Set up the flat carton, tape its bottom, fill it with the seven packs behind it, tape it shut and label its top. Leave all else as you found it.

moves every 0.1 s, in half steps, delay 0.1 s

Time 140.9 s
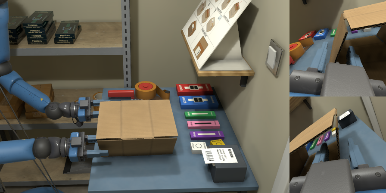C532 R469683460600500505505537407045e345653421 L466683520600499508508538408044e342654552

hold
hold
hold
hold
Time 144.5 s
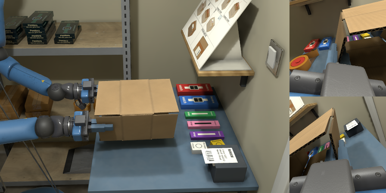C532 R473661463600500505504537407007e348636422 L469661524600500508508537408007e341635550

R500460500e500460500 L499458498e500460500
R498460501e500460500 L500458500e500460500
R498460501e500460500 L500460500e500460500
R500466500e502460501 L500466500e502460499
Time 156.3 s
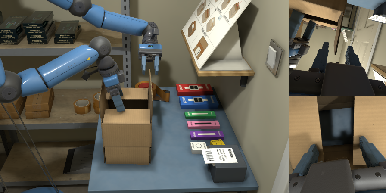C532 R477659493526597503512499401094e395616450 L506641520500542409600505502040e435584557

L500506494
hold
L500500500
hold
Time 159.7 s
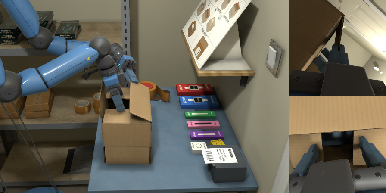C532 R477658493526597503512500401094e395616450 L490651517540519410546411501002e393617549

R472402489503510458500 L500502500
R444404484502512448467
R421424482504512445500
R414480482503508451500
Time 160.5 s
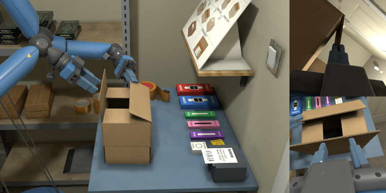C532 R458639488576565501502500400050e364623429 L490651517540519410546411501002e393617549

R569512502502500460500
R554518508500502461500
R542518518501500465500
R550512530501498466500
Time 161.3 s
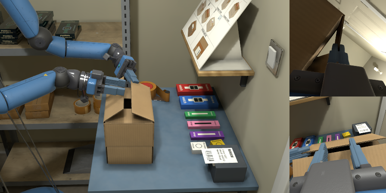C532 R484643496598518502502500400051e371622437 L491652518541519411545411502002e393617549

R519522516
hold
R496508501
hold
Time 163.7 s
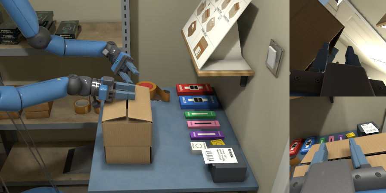C532 R491653501599515503503500400050e378621444 L488655535552520417555418515039e390617553

R498528499 L476542563479446539500
R499520498 L474546563478442541500
R499516496 L474548565479440543500
L470550566479440543500
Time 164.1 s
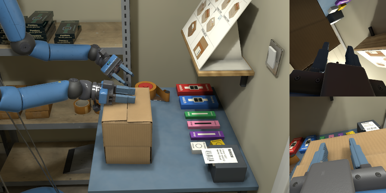C532 R491655501599514503503500400050e380621445 L482665549575528440563442552039e375621548

L468550565478440541500
L467552563478440541500
L467554563477440539500
L465552561477442537500
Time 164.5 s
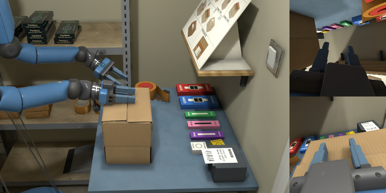C532 R491655501599514503503500400050e380621445 L475676563584546471545472585039e363623541

L464550557479444537500
L467548553480446534500
R499514496 L471542545483452528500
L476536535487460522500
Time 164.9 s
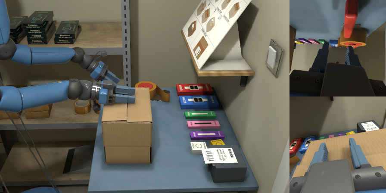C532 R491655501599514503503500400050e380621445 L466686576576565495510495599039e358623538

L487522520493478514500
hold
hold
hold
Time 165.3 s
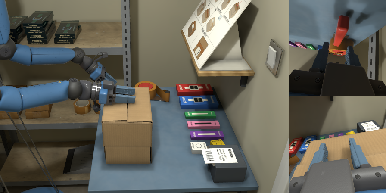C532 R491655501599514503503500400050e380621445 L464690579571570502497500600039e358623538

hold
hold
L504502499
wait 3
L523522502500500500512
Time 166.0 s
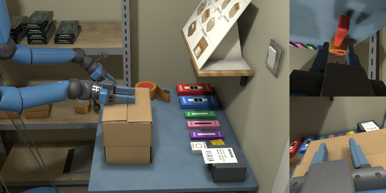C532 R491655501599514503503500400050e380621445 L464690579571570502497500600039e358623538

L544542503
L553550504
L551550503501500502500
L546544502
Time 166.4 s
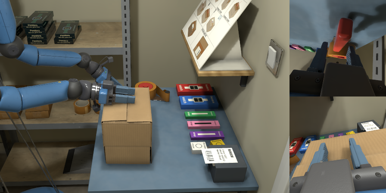C532 R491655501599514503503500400050e379621445 L472697579571570502497500600051e366623543

L538536502
L521522502
hold
hold
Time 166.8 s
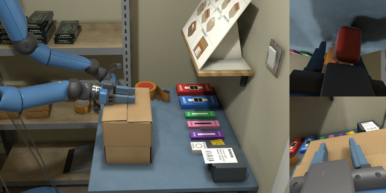C532 R491655501599514503503500400050e379621445 L479705580571571502497500600051e377621548

hold
L502502499500500500460
L502502499500500500460
L502502499499500498460
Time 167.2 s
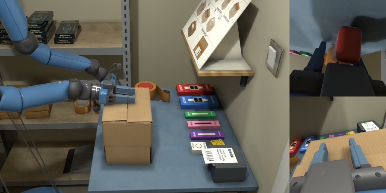C532 R491655501599514503503500400050e380621445 L479705580570571503497500600051e377621548

hold
L502500499500500500461
L502500499
hold
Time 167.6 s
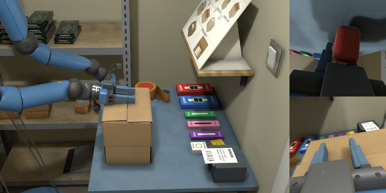C532 R491655501599514503503500400050e380621445 L479705580570571502497500600026e377621548

hold
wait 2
L502490499
L502476499
L504454501
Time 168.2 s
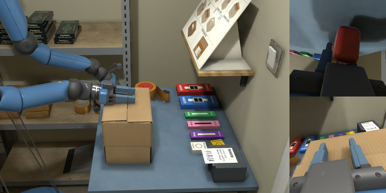C532 R491655501599514503503500400050e379621445 L479705580570572502497500600026e377621548

L505436496503500495500
L508420475512510492500
L516408452524522487500
L523402432531530485500
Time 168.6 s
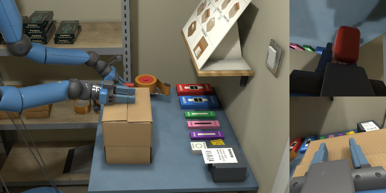C532 R491655501599514503503500400050e379621445 L480692577570571503500496600026e370622544

L526398418535536484500
L527396410539540483500
L528398403541542483500
L528400395543542482500
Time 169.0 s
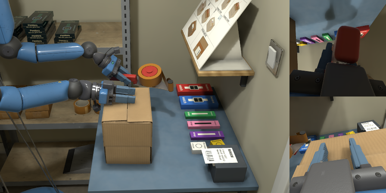C532 R491655501599514503503500400050e380621445 L484670560577563501524469592026e362623541

L526402391543544482500
L523410386544546486500
L523418380546546487500
L522426376546546487500
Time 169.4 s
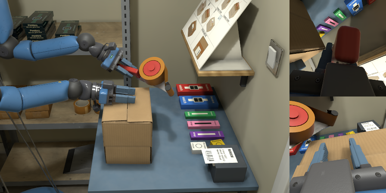C532 R491655501599514503503500400050e380621445 L489649536582557494547439564026e361623541

L520432374547546489500
L516438375549544491500
L512444377552544492500
L509454381552546494500
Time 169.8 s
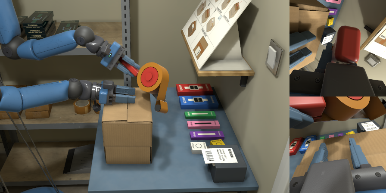C532 R491655501599514503503500400050e380621445 L492634509582556487558420517026e370622538

L504462385555544497500
L499468388558544499500
L498472393558544501500
L497478397559542503500
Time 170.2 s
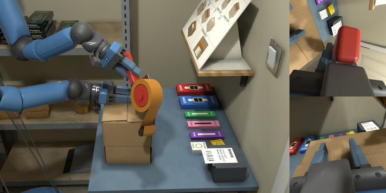C532 R491655501599514503503500400050e380621445 L493626483577562487553425460026e383619528

L496480400561542502500
L492482403558542501500
L492482409556540501500
L492484417556538501500
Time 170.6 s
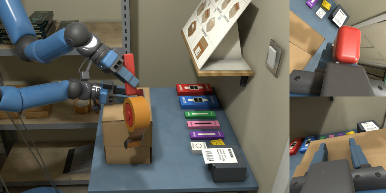C532 R491655501599514503503500400050e380621445 L492622461572569495534458416026e394612513

L494486423552536502500
L495492435547532504500
L495498450540526504500
L496510478525516501500
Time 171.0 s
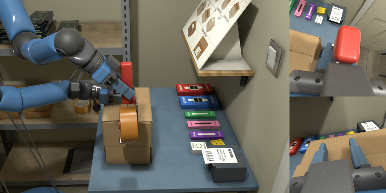C532 R491655501599514503503500400050e380621446 L490619444571571506510499400026e399603498

L499516502508506500500
L501514510502500499500
hold
L502498499501500502500
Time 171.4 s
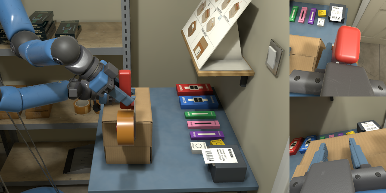C532 R491655501599514503503500400050e380621445 L489622442571570510503511401026e399602496

hold
hold
R496516493 L502502514502498499500
R495516489 L501504527
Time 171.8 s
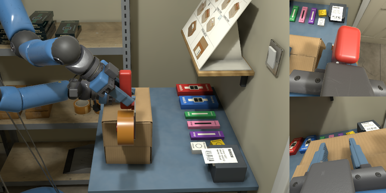C532 R491655501599514503503500400050e380621445 L489622442570570510503511401026e399601496

R495516489499500504500 L502504529
L501502527
L501498520
L501492512
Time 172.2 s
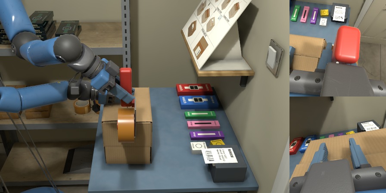C532 R490655500599514504504500400050e379621445 L489623447570571509503510401026e398604499

L502484508
L502472508
L502464506
L501460504
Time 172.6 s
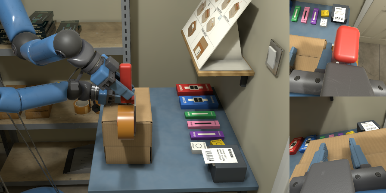C532 R490655500599514504504500400050e379621445 L489619448570571509503509400026e398604499

L503460503
L503462503
L502462508504500499500
L502464514500500500500
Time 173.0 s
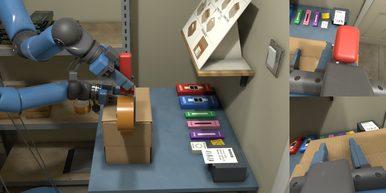C532 R490655500599514504504500400050e379621445 L489611448570571509503510401026e400602497

L501476527494500500500
L500488537487498499500
L502502537489498499500
L501510527491500498500
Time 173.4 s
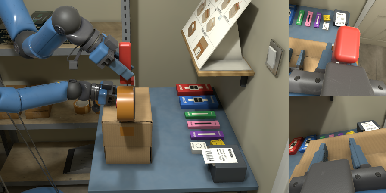C532 R490655500599514504504500400050e379621445 L489606453570571507504506400026e400604500

L502508522494500500500
L500504525494500502500
L503504532
L502504539
